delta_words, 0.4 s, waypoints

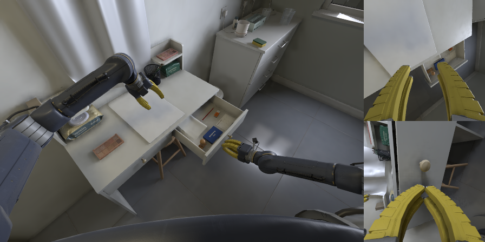R 240 799 445, -66 42 62, 31 91 -29, 0. L -131 545 544, 36 91 22, 77 -42 48, 61. Camera 844, 0 79 61, 100 0 0

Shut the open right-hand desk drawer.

R left 4 down 2 away 5 tipaway 0 open 1 L right 0 close 1
